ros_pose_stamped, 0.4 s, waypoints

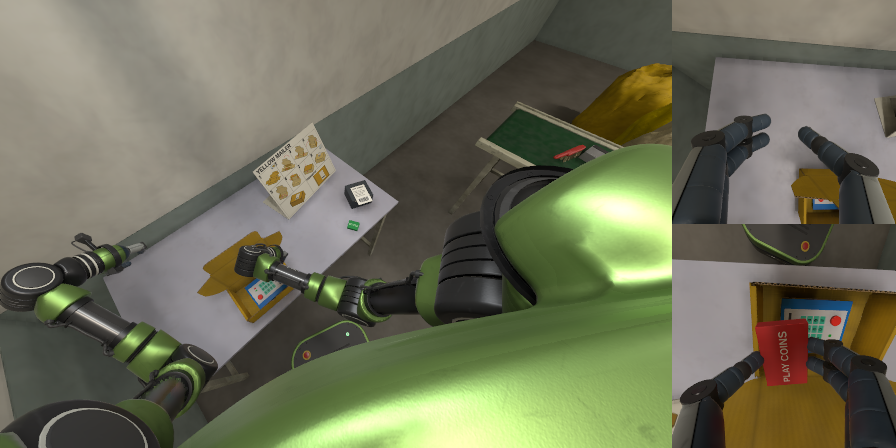R 458 70 147, 5 11 -99, -45 89 7, 44, tips 0 -30 145, 12 31 147, -12 31 146. L 579 429 370, 50 10 -86, 28 -96 5, 30, tips 0 24 146, 12 -23 146, -12 -23 146. Base. Camera 95 -26 1006, 45 -21 -87, -42 -91 0
right_pose: {position: {x: 0.4580, y: 0.0696, z: 0.1473}, orientation: {x: -0.231, y: 0.971, z: 0.047, w: 0.036}}
right_gripper: {position: 0.0440}
right_thumb: {thumb_x: 0.0000, thumb_y: -0.0301, thumb_z: 0.1446}
right_index: {index_x: 0.0115, index_y: 0.0311, index_z: 0.1466}
right_middle: {middle_x: -0.0115, middle_y: 0.0309, middle_z: 0.1463}
left_pose: {position: {x: 0.5788, y: 0.4291, z: 0.3700}, orientation: {x: -0.953, y: -0.143, z: -0.266, w: 0.015}}
left_gripper: {position: 0.0299}
left_thumb: {thumb_x: 0.0000, thumb_y: 0.0244, thumb_z: 0.1456}
left_index: {index_x: 0.0115, index_y: -0.0225, index_z: 0.1464}
left_middle: {middle_x: -0.0115, middle_y: -0.0228, middle_z: 0.1464}
base: {forward: 0.0000, left: 0.0000, turn_left: 0.000}

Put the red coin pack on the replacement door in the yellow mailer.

right_pose: {position: {x: 0.4356, y: 0.1026, z: 0.1394}, orientation: {x: -0.157, y: 0.986, z: 0.009, w: 0.063}}
right_gripper: {position: 0.0295}
right_thumb: {thumb_x: 0.0000, thumb_y: -0.0098, thumb_z: 0.1379}
right_index: {index_x: 0.0115, index_y: 0.0123, index_z: 0.1416}
right_middle: {middle_x: -0.0115, middle_y: 0.0131, middle_z: 0.1414}
left_pose: {position: {x: 0.5783, y: 0.4295, z: 0.3701}, orientation: {x: -0.953, y: -0.142, z: -0.266, w: 0.015}}
left_gripper: {position: 0.0305}
left_thumb: {thumb_x: 0.0000, thumb_y: 0.0248, thumb_z: 0.1453}
left_index: {index_x: 0.0115, index_y: -0.0232, index_z: 0.1462}
left_middle: {middle_x: -0.0115, middle_y: -0.0232, middle_z: 0.1465}
base: {forward: 0.0001, left: -0.0001, turn_left: 0.000}
